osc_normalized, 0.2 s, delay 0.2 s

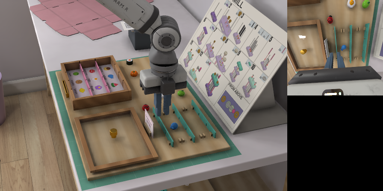R 641 -155 85, -1 1 -100, 100 -3 -1, 11. Base. Camera 281 -1076 795, 26 79 -56, 95 -32 -1

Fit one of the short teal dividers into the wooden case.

[-0.001, -0.002, -0.068, 0.000, 0.000, 0.000, 0.79, 0.000, 0.000, 0.000]
